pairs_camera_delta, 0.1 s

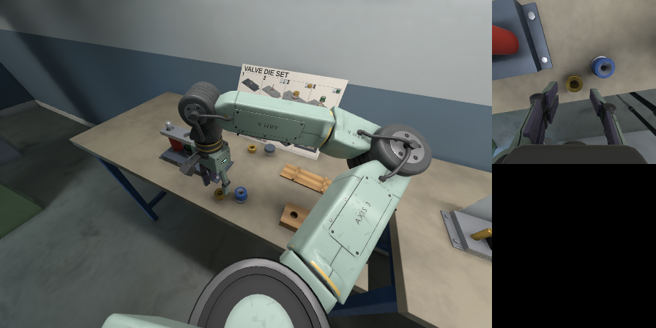R -86 59 492, 0 70 72, 79 44 -43, 56. Base. Head 10 46. Camera 471, 0 -70 -72

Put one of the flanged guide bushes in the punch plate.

position x=+1 y=+13 z=+11 rotation rx=+0.0 ry=-1.0 rz=-1.1 | base forward=+0 left=+0 turn_left=+0.0
